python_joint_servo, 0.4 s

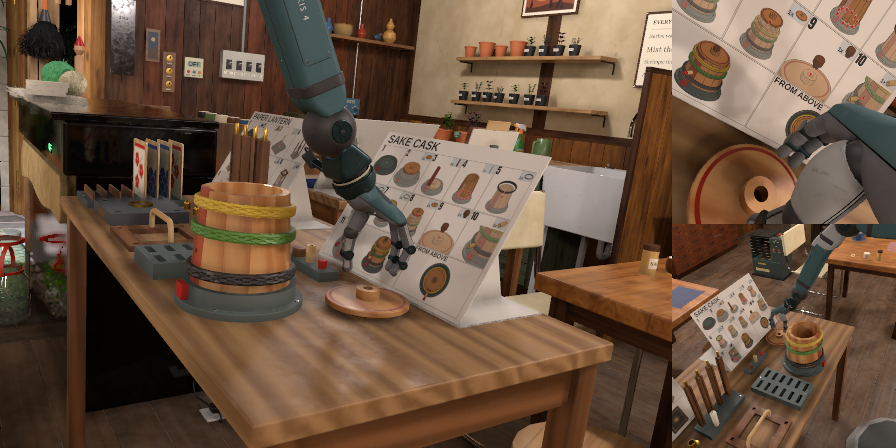R joints -15 82 73 -9 12, 668 190 72, -6 11 -99, 99 10 -5, 60, tips 15 9 125, 21 84 126, 4 84 125. Torso joints 890. Base. Camera 360 -691 323, 26 94 -20, 96 -25 9
arm.servo_j([-0.269, 1.423, 1.274, -0.163, 0.209])
arm.gripper.move(0.060)
arm.move_thumb(0.015, 0.009, 0.125)
arm.move_index(0.021, 0.084, 0.126)
arm.move_middle(0.004, 0.084, 0.125)
torso.move(0.890)
base.move(0.000, 0.000, 0.000)

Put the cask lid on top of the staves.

arm.servo_j([-0.268, 1.547, 1.143, -0.158, 0.209])
arm.move_index(0.021, 0.085, 0.126)
arm.move_middle(0.004, 0.085, 0.125)
